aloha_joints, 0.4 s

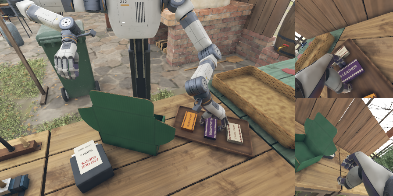R joints 102 77 -119 143 19 -59 85, 466 -239 241, 34 4 -94, 93 11 34, 35, tips 15 22 124, 21 72 126, 4 72 125, -13 72 122, -27 74 109. L joints 30 35 -37 87 8 -99 95, 565 375 27, -1 0 -100, -31 -95 0, 64, tips 15 -7 125, 24 -85 125, 6 -86 125, -10 -40 66, -21 -39 59. Torso joints 752. Base. Camera 1032 104 605, -75 -4 -66, -3 100 -2
[0.529, 0.618, -0.638, 1.512, 0.137, -1.720, 1.650, 0.66, 0.015, -0.007, 0.125, 0.024, -0.085, 0.125, 0.006, -0.086, 0.125, -0.010, -0.040, 0.066, -0.021, -0.039, 0.059, 1.782, 1.338, -2.084, 2.499, 0.323, -1.023, 1.477, 0.37, 0.015, 0.022, 0.124, 0.021, 0.072, 0.126, 0.004, 0.072, 0.125, -0.013, 0.072, 0.122, -0.027, 0.074, 0.109, 0.752, 0.000, 0.000, 0.000]

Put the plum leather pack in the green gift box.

[0.526, 0.618, -0.637, 1.510, 0.135, -1.714, 1.652, 0.53, 0.015, -0.013, 0.125, 0.024, -0.079, 0.125, 0.006, -0.079, 0.125, -0.010, -0.040, 0.065, -0.021, -0.039, 0.060, 1.782, 1.338, -2.084, 2.500, 0.323, -1.023, 1.478, 0.37, 0.015, 0.021, 0.124, 0.021, 0.073, 0.125, 0.004, 0.072, 0.125, -0.013, 0.072, 0.122, -0.027, 0.074, 0.109, 0.752, 0.000, 0.000, 0.000]
